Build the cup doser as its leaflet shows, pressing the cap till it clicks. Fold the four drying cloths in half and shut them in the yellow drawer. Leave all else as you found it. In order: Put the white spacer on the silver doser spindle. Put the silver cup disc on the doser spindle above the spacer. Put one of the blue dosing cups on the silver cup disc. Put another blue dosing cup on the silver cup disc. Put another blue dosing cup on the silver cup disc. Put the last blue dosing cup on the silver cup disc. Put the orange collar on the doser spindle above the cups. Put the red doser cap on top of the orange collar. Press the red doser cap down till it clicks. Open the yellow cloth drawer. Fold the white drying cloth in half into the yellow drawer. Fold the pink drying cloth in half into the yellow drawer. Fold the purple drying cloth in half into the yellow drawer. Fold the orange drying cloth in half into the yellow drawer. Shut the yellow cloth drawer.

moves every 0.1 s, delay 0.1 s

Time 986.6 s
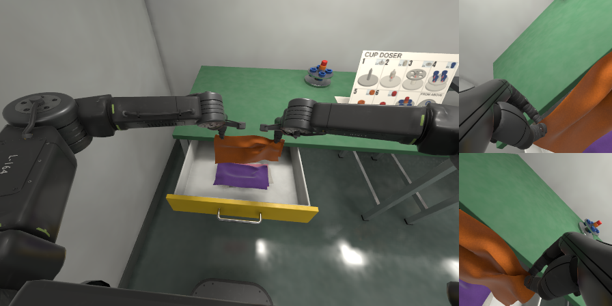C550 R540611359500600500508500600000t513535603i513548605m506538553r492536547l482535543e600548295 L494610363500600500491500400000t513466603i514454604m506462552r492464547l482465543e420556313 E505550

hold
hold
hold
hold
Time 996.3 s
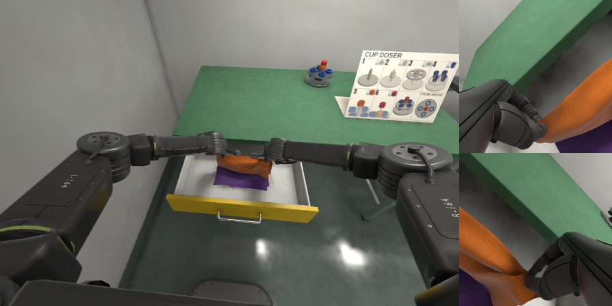C550 R539651371500600500508500600000t513535603i513548605m506538553r492536547l482535543e586572301 L493652376500600500492500400000t513466603i514454604m506462552r492464547l482465543e433578313 E505550

R502488522 L501487519
R502490520 L501489518
R501491516 L501491515
R501493513 L501492511
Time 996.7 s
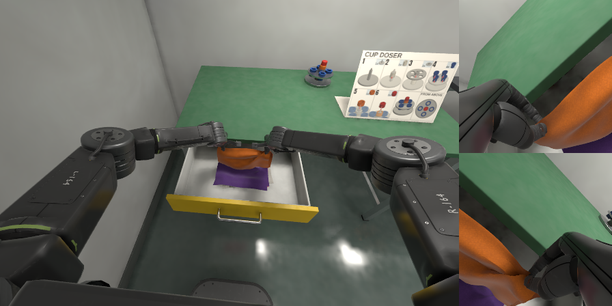C550 R539647378500600500508500600000t513535603i513548605m506538553r492536547l482535543e583570303 L493648382500600500492500400000t513466603i514454604m506462552r492464547l482465543e436576314 E505550

L501495506
R500497503
L500498500
hold
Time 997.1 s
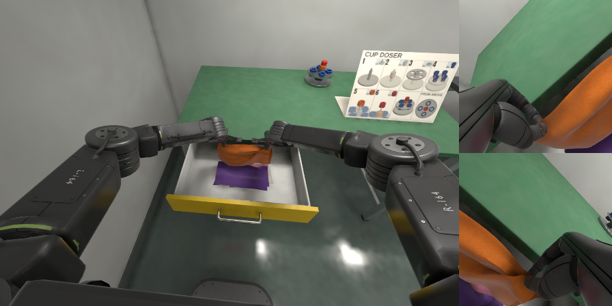C550 R540646382500600500508500600000t513535603i513548605m506538553r492536547l482535543e581570304 L494646386500600500492500400000t513466603i514454604m506462552r492464547l482465543e438575315 E505550

hold
hold
hold
hold
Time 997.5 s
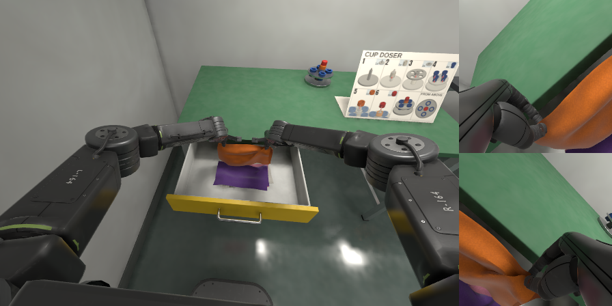C550 R540646382500600500508500600000t513535603i513548605m506538553r492536547l482535543e581570304 L494646386500600500492500400000t513466603i514454604m506462552r492464547l482465543e438575315 E505550

hold
hold
L499500498
hold
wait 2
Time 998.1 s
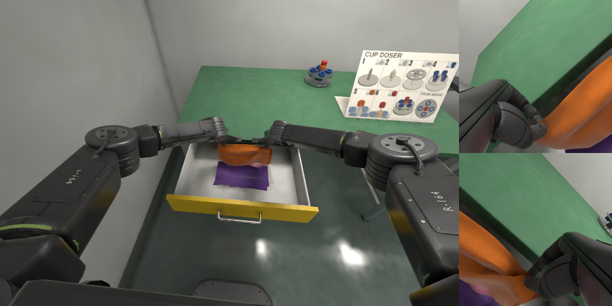C550 R540646382500600500508500600000t513535603i513548605m506538553r492536547l482535543e581570304 L493646386500600500492500400000t513466603i514454604m506462552r492464547l482465543e438576315 E505550

hold
R500502499 L500501499
R500505498500499500500 L500504499
R499510498 L501508499
R500513497 L501511498499500500500
R499516496 L500513497
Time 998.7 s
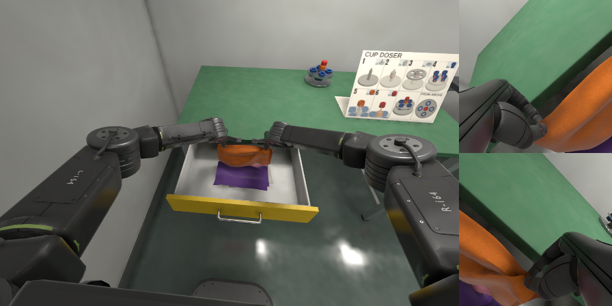C550 R540647382500600500508500600000t513535603i513548605m506538553r492536547l482535543e580571304 L493647386500600500492500400000t513466603i514454604m506462552r492464547l482465543e438576314 E505550

R499517494 L499515495
R499516491 L499515492e504506498
R499515488 L499514489
R499515485 L499514487
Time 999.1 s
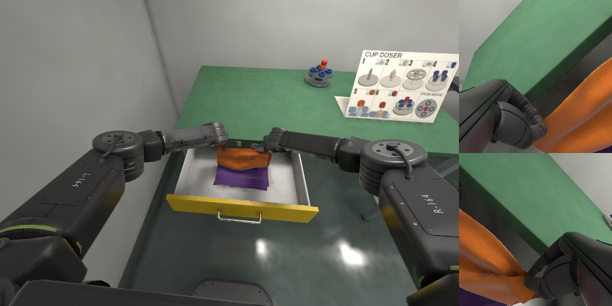C550 R539652381500600500507500600000t513535603i513548605m506538553r492536547l482535543e579574303 L493652385500600499492499400000t513466603i514454604m506462552r492464547l482465543e440579314 E505550

R499515483 L499514485
R499515483 L499514485
R499514483 L498513486
R498513484 L498513486
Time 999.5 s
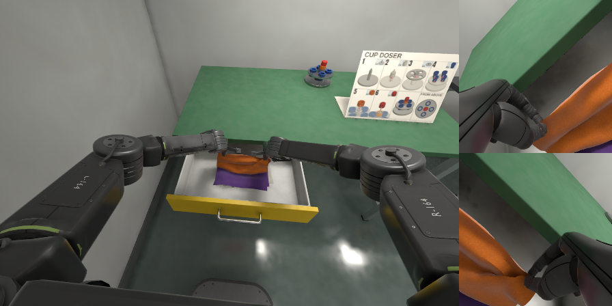C550 R539658376500600500507500600000t513535603i513548605m506538553r492536547l482535543e581577302 L493657381500600499492499400000t513466603i514454604m506462552r492464547l482465543e439581313 E505550

R498513484 L498513486
R498514483 L498513485
R499513483e501505498 L499512485
R499513483e501505498 L498512485
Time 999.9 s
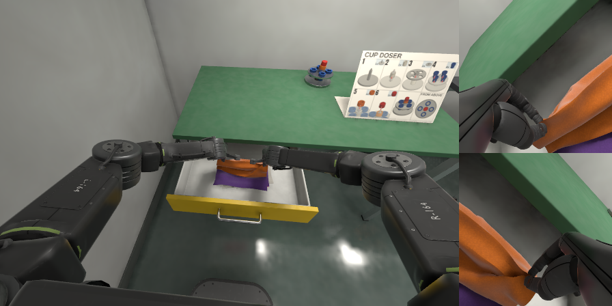C550 R539663371500600500507500600000t513535603i513548605m506538553r492536547l482535543e582579300 L493662376500600499492499400000t513466603i514454604m506462552r492464547l482465543e437584311 E505550

R499512483e502506497 L498512485
R498512483 L498512485
R498512483 L499512485
R498511482 L499512485
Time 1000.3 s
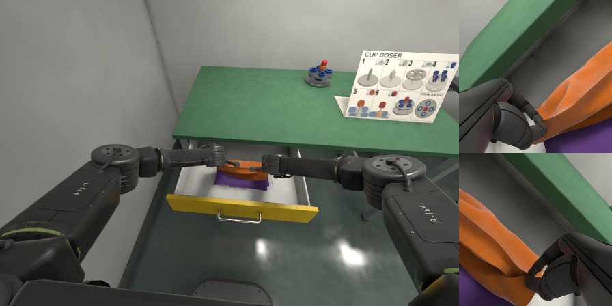C550 R538667366500600500507500600000t513535603i513548605m506538553r492536547l482535543e583581299 L492666372500600499492499400000t513466603i514454604m506462552r492464547l482465543e435586310 E505550

R498511482 L499511485
R498510483 L499511486e499505497
R498509485 L499510486e499504498
R499507487 L499507489
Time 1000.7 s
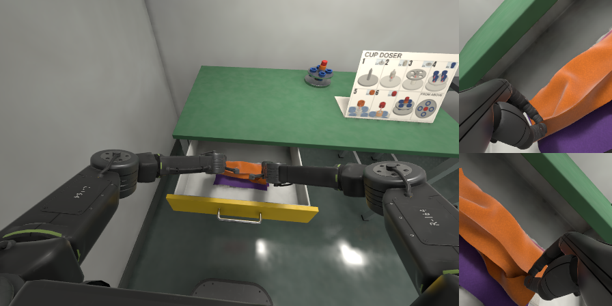C550 R538671360500600500507500600000t513535603i513548605m506538553r492536547l482535543e585584298 L492670367500600499492499400000t513466603i514454604m506462552r492464547l482465543e434589309 E505550

R500506489 L499505492
L499503495
hold
L499500498
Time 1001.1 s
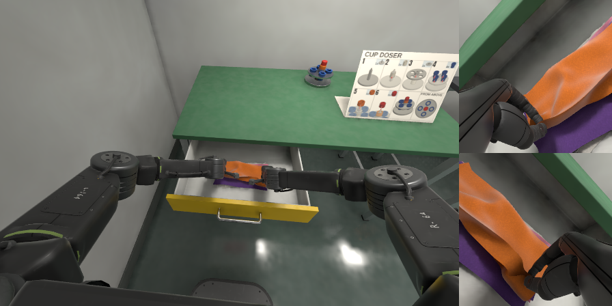C550 R538673357500600500507500600000t513535603i513548605m506538553r492536547l482535543e586585296 L492672365500600499492499400000t513466603i514454604m506462552r492464547l482465543e434589308 E505550

hold
hold
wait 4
R499499495t501508497i502491496m500500501 L500499495t500494498i501507497m500500501r500500501e502498498
R498499491t500494501i500504500m500500502r500499503l501499503 L499500491t500507501i500494501m500501504l500500501
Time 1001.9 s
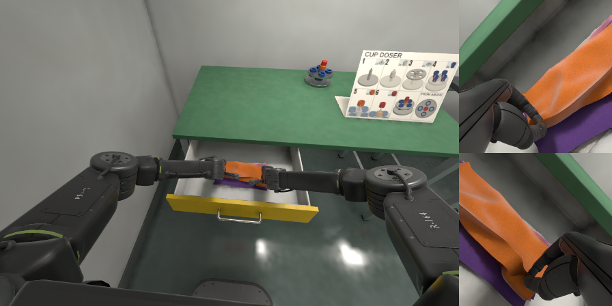C550 R538674357500600500507500600000t513535603i513548605m506538553r492536547l482535543e586585296 L492672364500600499492499400000t513466603i514454604m506462552r492464547l482465543e433589308 E505550

R498499485t499477502i499519501m500499505r500498507l501498506 L499500486501500500500t499522502i499480502m500501508r500502504l500501504
R498500483500500499500t499472501i499524501m500499508l500499504 L498500483t499527502i499475502m500501505r500502507
R499498485 L498499485i499481500l500501503
R499496489m499500505r500500502l500500501 L499497488m499500504
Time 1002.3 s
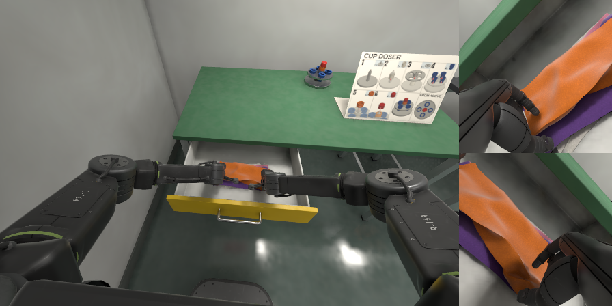C550 R537675353500600500507500600027t513513605i513568606m506537559r492534553l482533548e586586295 L491674360500600500492500400026t513487605i513433606m506464559r492466553l481466547e432591307 E505550

R500490494i500502500l500499502 L499492492r500500502l500500501
R499484496m500500501 L500485495l500500501
R500480499r500500501 L499481498l501501502
R501479500 L499480499l501501502
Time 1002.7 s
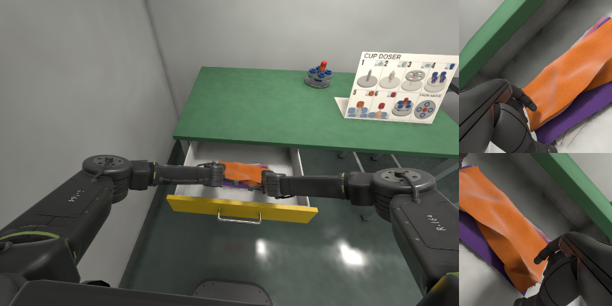C550 R537672351501600500507500600035t512507604i513572605m505537563r492534555l482533549e588585295 L491671358500600500492500400035t512494605i512428605m505464563r492466555l481466548e429590306 E505550

R502479501 L498480500e493488504
R502480502 L498480501e495488505
R503479503 L498480502e495488504
R503480503 L497481502e495489504
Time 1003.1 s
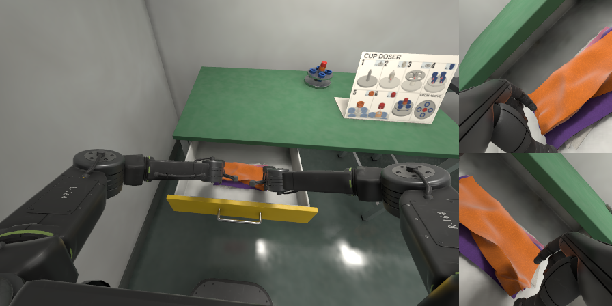C550 R538665351501600500507500600035t512506604i513572606m505537563r492533555l482532550e591581295 L491665358500600500492500400035t512494605i512428605m505464563r492466555l482467550e427587308 E505550

R503481504 L497482503e495490503
R503483503 L497483502e495491503
R503486503 L497486502e497493502
R503489502 L498489502e498494502
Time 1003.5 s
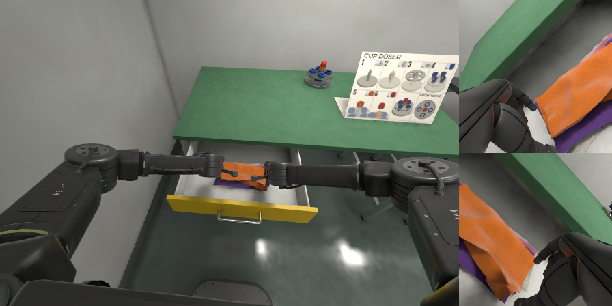C550 R539659353501600500507500600035t512506604i513572606m505537563r492533555l482532550e593577296 L490659359500600500492500400035t512494605i512428605m505464563r492466555l482467550e425583308 E505550

R502493501
L499497500
hold
hold
